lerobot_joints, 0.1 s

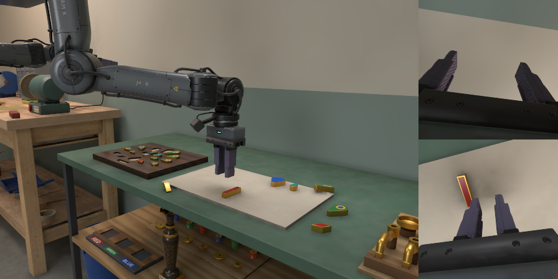R joints -3 -1 45 91 -38 -88 -5, 319 -469 62, 0 0 -100, 4 100 0, 24. L joints -40 -6 6 135 -10 -15 -3, 414 246 340, 98 -3 -17, 4 100 4, 94. Torso joints 612. Base. Camera -305 -985 323, 72 66 -21, 68 -74 1
{"right_j1.pos": -3.3, "right_j2.pos": -1.4, "right_j3.pos": 45.1, "right_j4.pos": 91.3, "right_j5.pos": -38.3, "right_j6.pos": -87.6, "right_j7.pos": -4.6, "right_grip.pos": 25, "left_j1.pos": -39.6, "left_j2.pos": -6.0, "left_j3.pos": 5.6, "left_j4.pos": 135.1, "left_j5.pos": -9.9, "left_j6.pos": -15.1, "left_j7.pos": -2.5, "left_grip.pos": 100, "t1.pos": 611.8, "forward.pos": 0.0, "left.pos": 0.0, "turn_left.pos": 0.0}

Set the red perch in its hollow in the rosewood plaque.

{"right_j1.pos": -2.6, "right_j2.pos": 0.6, "right_j3.pos": 48.2, "right_j4.pos": 88.5, "right_j5.pos": -39.1, "right_j6.pos": -86.4, "right_j7.pos": -6.8, "right_grip.pos": 25, "left_j1.pos": -39.6, "left_j2.pos": -6.0, "left_j3.pos": 5.7, "left_j4.pos": 135.1, "left_j5.pos": -9.8, "left_j6.pos": -15.1, "left_j7.pos": -2.6, "left_grip.pos": 100, "t1.pos": 611.8, "forward.pos": 0.1, "left.pos": 0.0, "turn_left.pos": 0.0}
